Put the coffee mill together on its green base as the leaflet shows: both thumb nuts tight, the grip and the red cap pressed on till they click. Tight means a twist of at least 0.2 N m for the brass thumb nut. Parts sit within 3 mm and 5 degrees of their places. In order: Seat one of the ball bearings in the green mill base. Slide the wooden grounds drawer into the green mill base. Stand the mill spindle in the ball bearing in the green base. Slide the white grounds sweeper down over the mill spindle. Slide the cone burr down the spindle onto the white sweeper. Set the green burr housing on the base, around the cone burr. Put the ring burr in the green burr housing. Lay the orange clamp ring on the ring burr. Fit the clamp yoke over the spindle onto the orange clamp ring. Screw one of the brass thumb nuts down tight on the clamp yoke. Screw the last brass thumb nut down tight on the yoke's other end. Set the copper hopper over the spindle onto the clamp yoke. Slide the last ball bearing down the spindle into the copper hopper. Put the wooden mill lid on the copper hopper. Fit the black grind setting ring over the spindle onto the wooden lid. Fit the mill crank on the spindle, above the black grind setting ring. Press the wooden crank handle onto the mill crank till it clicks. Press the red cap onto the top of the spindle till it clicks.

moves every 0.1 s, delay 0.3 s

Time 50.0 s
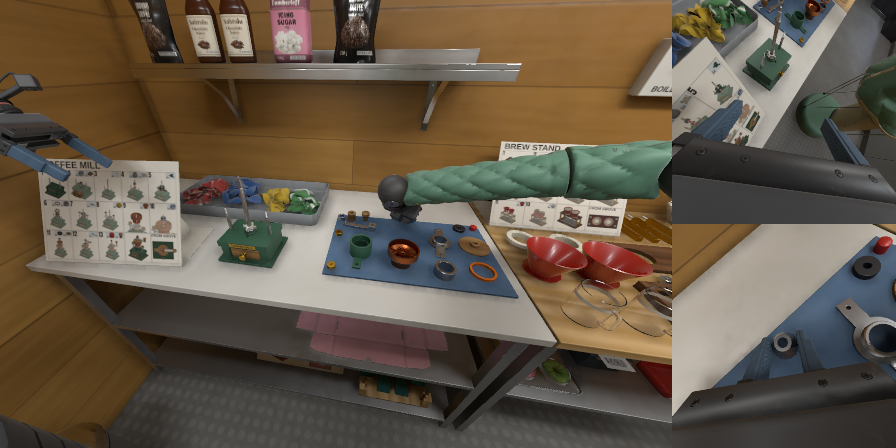C535 R558606417542575551577500437034e639526327 L371544361569572505523484404110e309552243

R450474487500494500500
R451475487500494500500
R450475487500493500500e467486514
R451474487501493500500e466485513
R450474487500494500500
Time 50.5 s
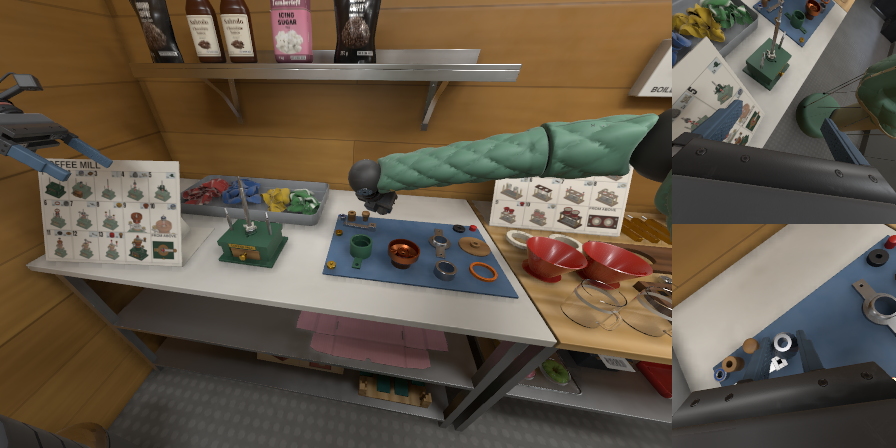C535 R534594411537575555583500444034e626518333 L371544361569572505523484404110e309552243

R450474487500494500500
R450474487500494500500
R450474487500493501500
R451474487500493501500
R451474487501494500500
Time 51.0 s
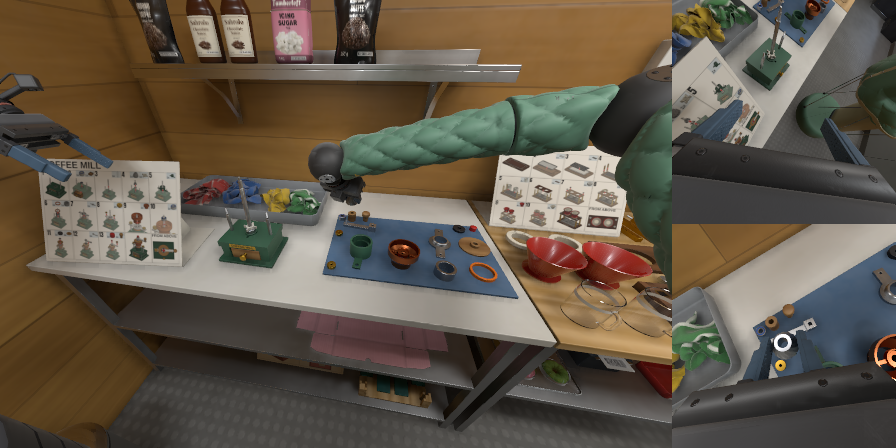C535 R507581404531574559589499455034e609510338 L371544361569572505523484404110e309552243

R451475487501494500500
R449474486500493500500
R450473487500493500500
R451474487500494500500
R451475487500494501500
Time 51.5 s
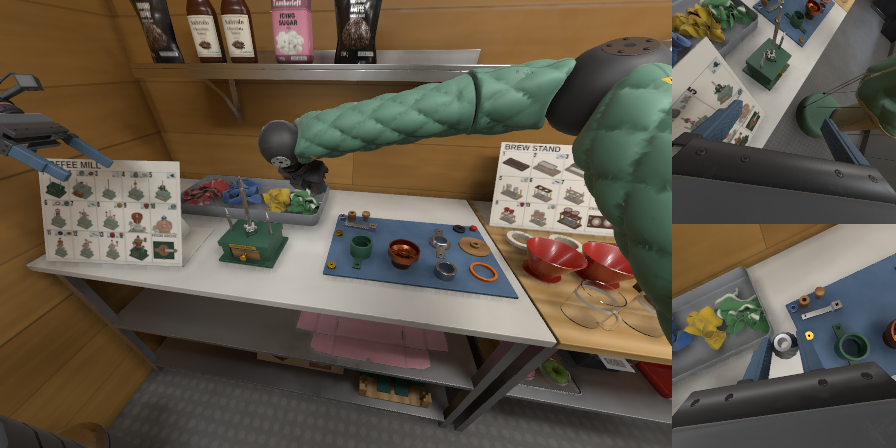C535 R478567397523574563594499467034e590503341 L371544361569572505523484404110e310552244

R451475486500494501500
R450474486501493500500
R450478486501493500500
R454484487500494500500
R464491490500495501500
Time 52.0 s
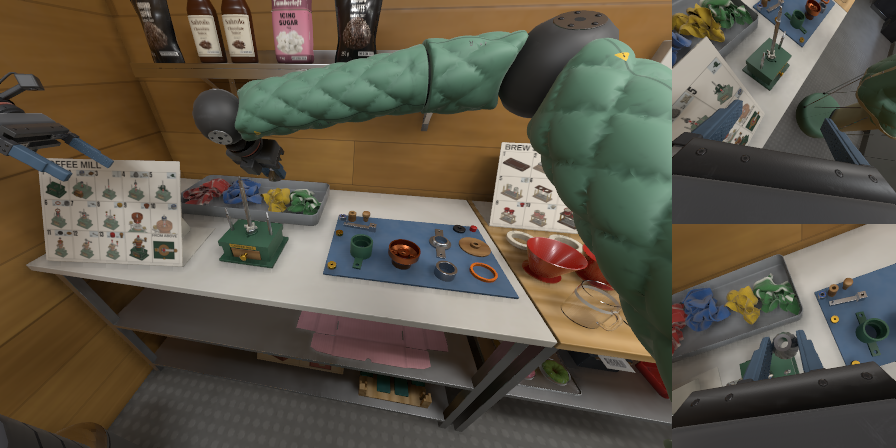C535 R454556390516574565597500477034e570497341 L372544361569572505523484404110e310552244

R477497493501497501500
R489500496501498500500
R495499497500499500500
hold
hold
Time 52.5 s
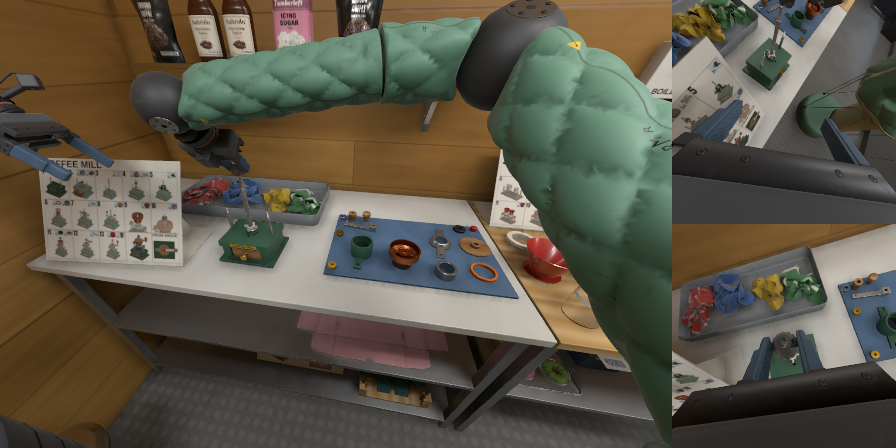C535 R437552386511574566599500484034e557496340 L372544361569572505523484404110e310552244

hold
R501498501
R501498502
R501501503
R501504504
R502510502
